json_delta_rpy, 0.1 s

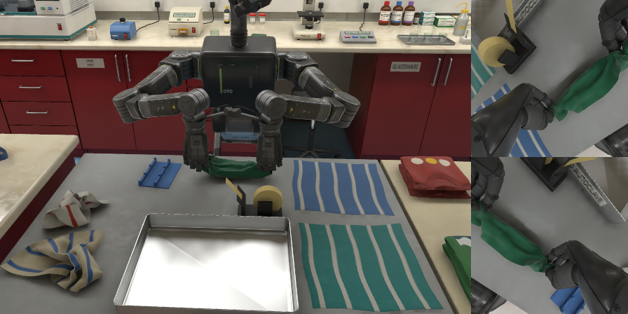R 491 -98 856, -61 -6 -79, 79 7 -61, 0, tips 17 50 119, 26 59 126, 4 56 124, -12 53 122, -28 55 109. L 495 101 855, -60 6 -79, -79 7 61, 0, tips 19 -52 120, 23 -63 128, 4 -44 121, -12 -48 121, -27 -50 109. Base. Camera 1590 65 1520, -86 -5 -51, -5 100 0

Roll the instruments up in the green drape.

{"right": {"position": {"x": 0.7, "y": 0.4, "z": -2.9}, "rotation": {"roll": 0.0, "pitch": 0.9, "yaw": 0.0}}, "left": {"position": {"x": 1.0, "y": 0.2, "z": -2.4}, "rotation": {"roll": -0.2, "pitch": 1.1, "yaw": 0.0}}}
